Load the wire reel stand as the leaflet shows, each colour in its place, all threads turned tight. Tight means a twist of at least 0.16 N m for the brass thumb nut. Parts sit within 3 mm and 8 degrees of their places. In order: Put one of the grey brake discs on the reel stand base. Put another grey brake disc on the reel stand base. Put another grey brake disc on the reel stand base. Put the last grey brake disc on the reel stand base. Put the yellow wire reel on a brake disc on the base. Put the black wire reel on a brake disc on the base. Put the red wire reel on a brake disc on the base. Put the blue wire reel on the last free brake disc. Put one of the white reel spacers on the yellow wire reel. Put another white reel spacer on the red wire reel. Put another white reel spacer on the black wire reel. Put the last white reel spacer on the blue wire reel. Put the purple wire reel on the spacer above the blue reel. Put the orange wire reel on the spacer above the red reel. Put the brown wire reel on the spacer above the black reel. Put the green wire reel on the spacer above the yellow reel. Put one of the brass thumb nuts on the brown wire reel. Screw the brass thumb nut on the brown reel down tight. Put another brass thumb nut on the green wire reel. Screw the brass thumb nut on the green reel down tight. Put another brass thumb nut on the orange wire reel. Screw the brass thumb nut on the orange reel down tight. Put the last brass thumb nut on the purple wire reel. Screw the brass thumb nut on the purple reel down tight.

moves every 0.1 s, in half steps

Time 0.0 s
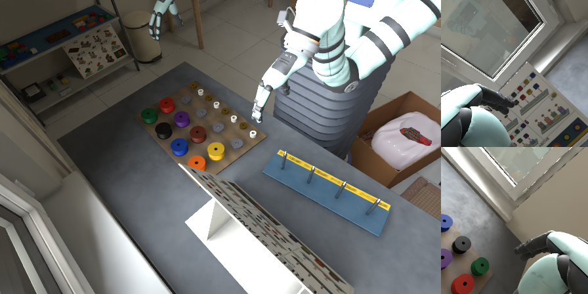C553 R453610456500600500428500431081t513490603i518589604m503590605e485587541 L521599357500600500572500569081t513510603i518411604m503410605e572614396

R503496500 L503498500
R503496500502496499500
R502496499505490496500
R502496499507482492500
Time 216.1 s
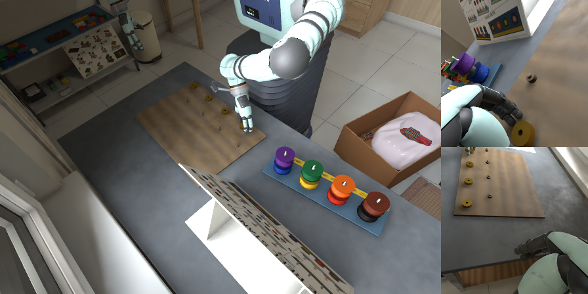C553 R411644507531589533502534406081t513490603i518589604m503590605e428596580 L509679414500600500461500592039t513487605i520436605m505435606e535593389

Lt500491500i500508500m500509500
Lt500497500i500501500m500502500
Lt500493499i500503500m500503499
L503498500t500497500i500504500m500505500
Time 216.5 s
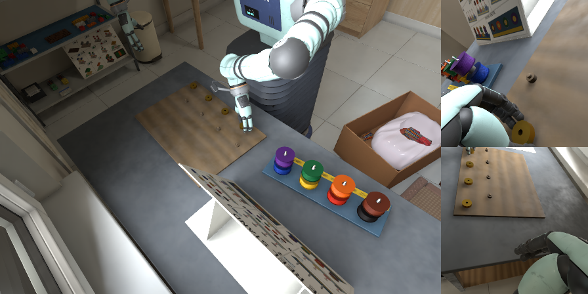C553 R411644507531589533502534406081t513490603i518589604m503590605e428596580 L509679414500600500461500592029t513481605i520439605m505440606e535593389

Lt500496500m500506500
Lt500496500i500505500
Lt500497499i500502499m500501499
Lt500492498i500504499m500503498
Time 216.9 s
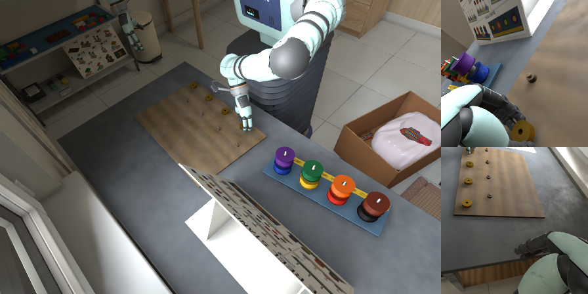C553 R411644507531589533502534406081t513490603i518589604m503590605e428596580 L509679414500600500461500592022t513478605i520443606m505444606e535593389

Lt501487496i499506498m500505497
hold
Lt501487496i499508498m500506498
Lt501488497
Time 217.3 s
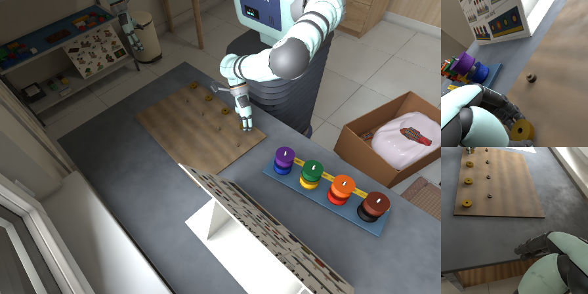C553 R411644507531589533502534406081t513490603i518589604m503590605e428596580 L509679414500600500461500592020t513477604i520443605m505445604e535594389

hold
hold
L500478487
L500460470
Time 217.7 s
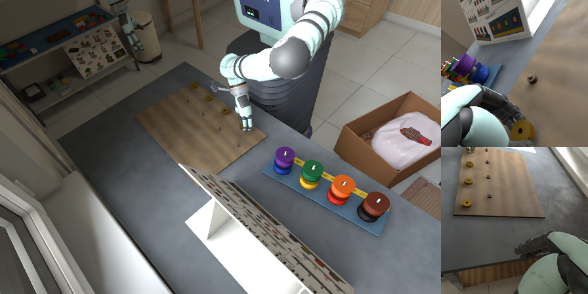C553 R411644507531589533502534406081t513490603i518589604m503590605e428596580 L509678413500600500461500592020t513477604i520444605m506445605e536592388

L497464440
L498472410
L504478395
L509480394
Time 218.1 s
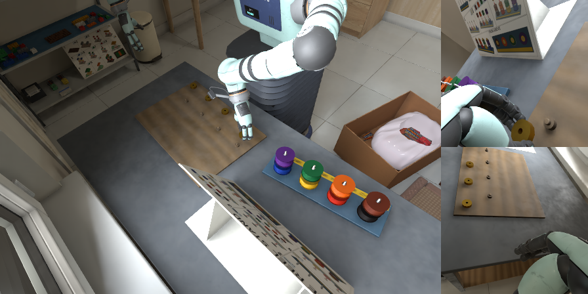C553 R411644507531589533502534406081t513490603i518589604m503590605e428596580 L508671395500600500461500592020t513477604i520444605m506445605e548584384

L514480395
L523480396t502487497m499505499
L531480397
L538478400
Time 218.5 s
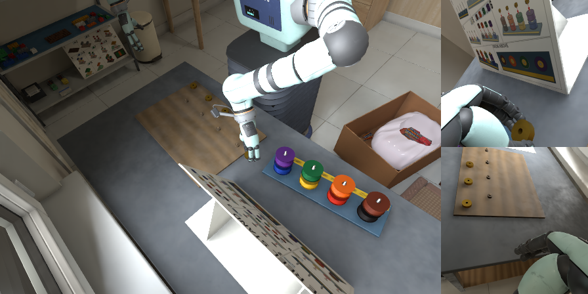C553 R411644507531589533502534406081t513490603i518589604m503590605e428596580 L512668372500600501461500592019t513477604i520444605m505446605e563581381

L546478404
L555478409
L565478417
L572478422
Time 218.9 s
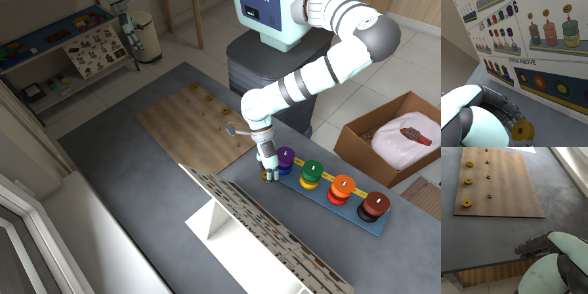C553 R411644507531589533502534406081t513490603i518589604m503590605e428596580 L523663351500600501462500592019t513477604i520444605m505446605e577579381

L580476430498500501500
L586476438
L591476448
L596476458
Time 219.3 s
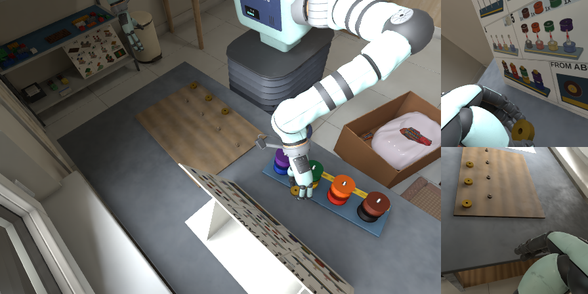C553 R411644507531589533502534406081t513490603i518589604m503590605e428596580 L542659336500600500462500592019t513477604i520444605m505446605e594579384

L601474468
L602474477
L604476490
L606476499
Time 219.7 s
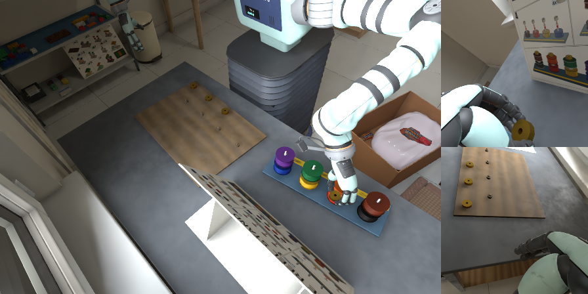C553 R411644507531589533502534406081t513490603i518589604m503590605e428596580 L565654331499600500462500592019t513477604i520444605m505446605e612579393

L604476503
L600478503
L582492496
L558506491
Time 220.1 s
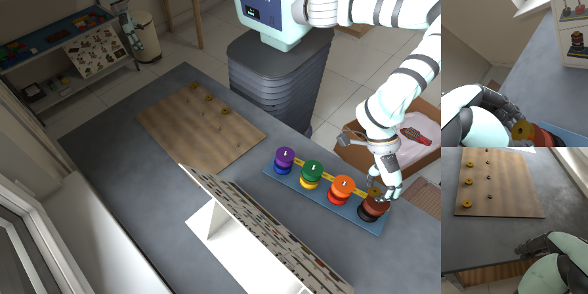C553 R411644507531589533502534406081t513490603i518589604m503590605e428597580 L586651330499600500462500592019t513477604i520444605m505446605e625580403

L532514493
L510514497
L503506500
hold
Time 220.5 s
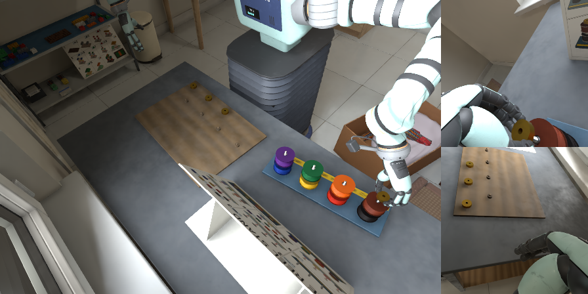C553 R411644506531589533502534406081t513490603i518589604m503590605e428597579 L590654329500600500462500592019t513477604i520444605m505446605e626580404

hold
hold
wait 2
L500496503
Lt503487497i498508498m501504499
